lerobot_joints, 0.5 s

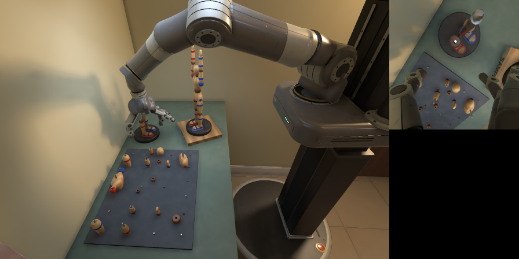R joints -17 64 -45 82 32 61 91, 695 -128 120, 3 -5 -100, -84 -54 1, 123, tips 0 -76 176, 30 123 158, 0 70 178, -30 125 157. Torso joints 822. Base. Camera 432 596 692, 4 -77 -63, -100 -2 -4
{"j1.pos": -17.5, "j2.pos": 64.3, "j3.pos": -44.7, "j4.pos": 81.7, "j5.pos": 32.4, "j6.pos": 60.9, "j7.pos": 91.1, "grip.pos": 80, "thumb_x.pos": 0.0, "thumb_y.pos": -76.1, "thumb_z.pos": 176.2, "index_x.pos": 30.3, "index_y.pos": 123.4, "index_z.pos": 158.2, "middle_x.pos": 0.0, "middle_y.pos": 69.8, "middle_z.pos": 177.8, "ring_x.pos": -30.3, "ring_y.pos": 124.5, "ring_z.pos": 156.8, "t1.pos": 821.9, "forward.pos": 0.0, "left.pos": 0.0, "turn_left.pos": 0.0}

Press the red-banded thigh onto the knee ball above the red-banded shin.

{"j1.pos": -28.1, "j2.pos": 62.8, "j3.pos": -46.9, "j4.pos": 86.1, "j5.pos": 33.7, "j6.pos": 57.1, "j7.pos": 99.3, "grip.pos": 57, "thumb_x.pos": 0.0, "thumb_y.pos": -61.2, "thumb_z.pos": 175.8, "index_x.pos": 30.3, "index_y.pos": 125.6, "index_z.pos": 156.4, "middle_x.pos": 0.0, "middle_y.pos": 46.4, "middle_z.pos": 177.9, "ring_x.pos": -30.3, "ring_y.pos": 124.6, "ring_z.pos": 156.7, "t1.pos": 821.8, "forward.pos": 0.0, "left.pos": 0.0, "turn_left.pos": 0.0}
